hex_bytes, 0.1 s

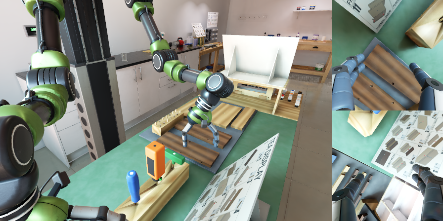R -120 346 154, 63 78 4, 77 -63 9, 108, tips 0 -62 147, 12 62 148, -12 62 148. L 129 430 551, 7 99 -13, -100 7 5, 101, tips 0 59 147, 12 -59 148, -12 -59 148. Base. Camera 534, -1 46 89, 100 1 0

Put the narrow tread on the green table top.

8E27E981774783687E3B780089B8258007888208007888207B583D8037F97DE70E6428006F480F8008C68198008C6819800800800
